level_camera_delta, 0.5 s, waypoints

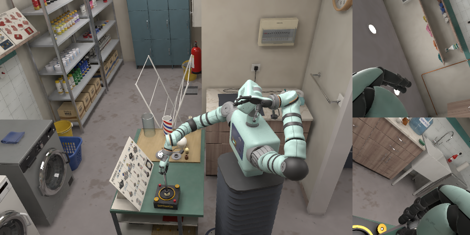R -138 1223 1185, -2 100 -2, -57 -3 -82, 7, tips 13 28 104, 20 46 106, 5 49 106. L 241 629 924, -71 21 -67, 68 44 -58, 81, tips 13 10 103, 18 -89 104, 3 -90 105. Base. Camera 2340, -3 57 82, 100 6 0

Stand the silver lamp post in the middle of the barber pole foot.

R501502499500500500493t499518493i498494498m500487493 L500500500500500500500t500500500i500500500 B500500500
